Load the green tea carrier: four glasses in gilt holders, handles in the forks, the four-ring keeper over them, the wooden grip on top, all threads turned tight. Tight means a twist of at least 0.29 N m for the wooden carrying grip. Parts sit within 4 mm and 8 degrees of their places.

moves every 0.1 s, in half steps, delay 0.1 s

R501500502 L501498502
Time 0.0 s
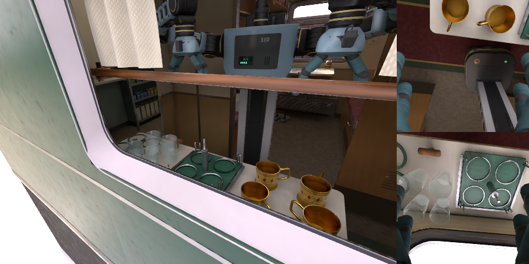C527 R489531413500600500591500458112t519434631i519566631m481566631r481434631e456489481 L577533362500600500409500542112t519566631i519434631m481434631r481566631e643490398

B504499494
B514497480
B525494464
B531493456
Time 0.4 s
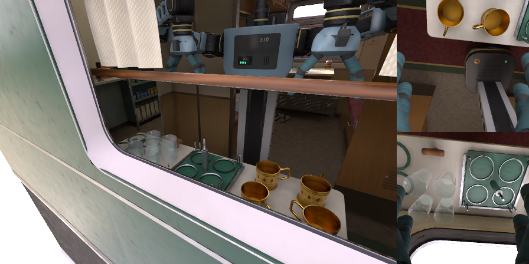C527 R485531414499600500589500454112t519434631i519566631m481566631r481434631e454489482 L571532359499600500411500546112t519566631i519434631m481434631r481566631e639490395

B527493462
R498498504 B515496479
hold
hold
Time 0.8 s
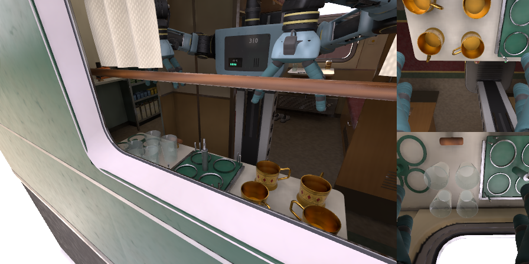C527 R468533414501600501585500447112t519434631i519566631m481566631r481434631e445489486 L549533351501600501415500553112t519566631i519434631m481434631r481566631e621490381

hold
L498504497
hold
hold
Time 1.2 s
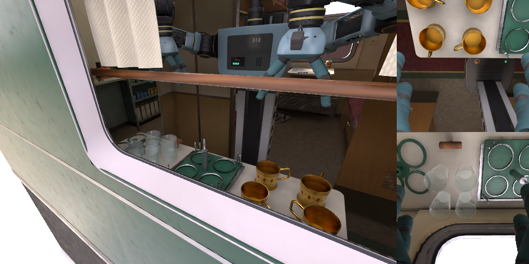C527 R471531415500600500585500447112t519434631i519566631m481566631r481434631e446489486 L552533353500600500415500553112t519566631i519434631m481434631r481566631e622490381

hold
hold
hold
hold
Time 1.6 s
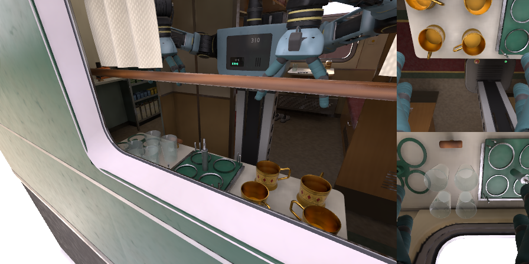C527 R471531415500600500585500447112t519434631i519566631m481566631r481434631e446489486 L552533353500600500415500553112t519566631i519434631m481434631r481566631e622490381

hold
hold
hold
R495508503497492502500t500509500i500491500m500491500r500509500 L503508508498496501500t500490500i500510500m500510500r500490500
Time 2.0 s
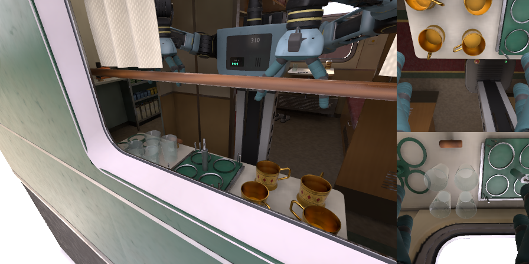C527 R471532415500600500585500447112t519434631i519566631m481566631r481434631e446489486 L551533353500600500415500553112t519566631i519434631m481434631r481566631e621490381

R486520505493480505500t500512500i500488500m500488500r500512500 L503520515497490502500t500488500i500512500m500512500r500488500
R470542506483460507500t500511500 L504542527493480505500t500489500i500512500m500512500r500488500
R457564508475438510500t500511499i500490499m500490499r500510499 L505564538487470506500t500489500i500511500m500511500r500489500
R441588510465418510500t500511500i500489500m500489500r500511500 L504586547483458507500t500489500i500511500m500511500r500489500
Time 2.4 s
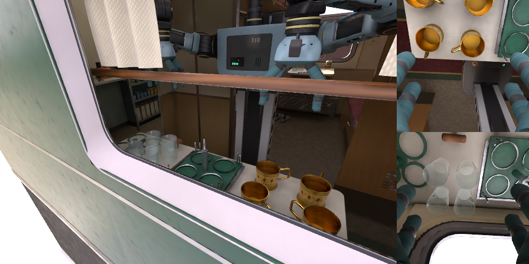C527 R468535415498600495591500458093t519446631i519555631m481555631r481445631e444490488 L552537355499600498412500548092t519554631i519445631m481445631r481555631e623491381

R429602514457402508500t500501500i500499500m500499500r500501500 L498602546481452508500t500496501i500505501m500505501r500495501
R423612513453396504500t500508501i500486501m500486501r500514501 L480612524479446508500t500487500i500520500m500520500r500480500
R422616514453398499500t500503500i500496500m500496500r500504500 L461614493479446508500t500499500i500502500m500502500r500498500
R429618511459412497500i500497500m500497500r500503500 L436616455476446505500t500487499i500518499m500518499r500482499e419524479
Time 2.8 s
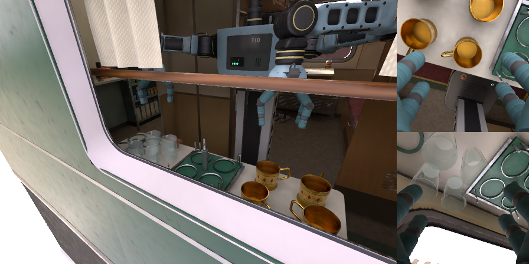C527 R458551416504596474600498508076t519454632i519546632m481546632r481454632e440500503 L550552360497599487403501523069t519543632i519458632m481458632r481542632e628496381

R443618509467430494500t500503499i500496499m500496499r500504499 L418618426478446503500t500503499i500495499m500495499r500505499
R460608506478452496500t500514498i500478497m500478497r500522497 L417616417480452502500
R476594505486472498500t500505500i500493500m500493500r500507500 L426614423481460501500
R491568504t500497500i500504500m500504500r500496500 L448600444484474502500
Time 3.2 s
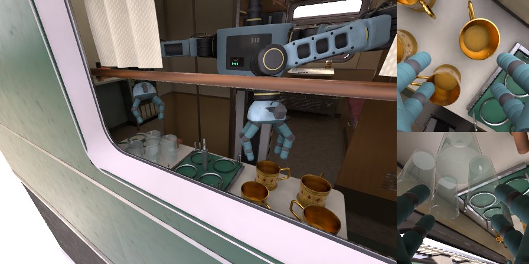C527 R449569416519591462590499544056t519463631i519535631m481535631r481465631e439509513 L539571349502597476400501495068t519543631i519459631m481459631r481541631e614500378

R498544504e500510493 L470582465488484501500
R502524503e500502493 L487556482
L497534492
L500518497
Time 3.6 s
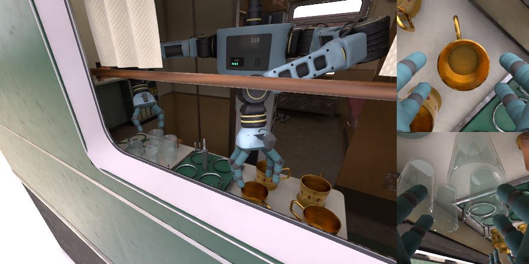C527 R448576416521590461588500547069t519457631i519542631m481542631r481458631e439512513 L533583343505596471401501486072t519544631i519456631m481456631r481544631e602507378

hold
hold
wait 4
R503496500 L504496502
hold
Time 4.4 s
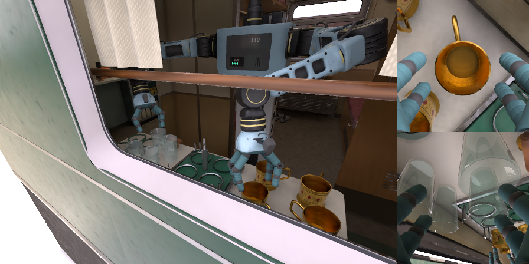C527 R448577416521590461588500547070t519457631i519543631m481543631r481457631e439511513 L533585343504596471401500486072t519544631i519456631m481456631r481544631e601508378

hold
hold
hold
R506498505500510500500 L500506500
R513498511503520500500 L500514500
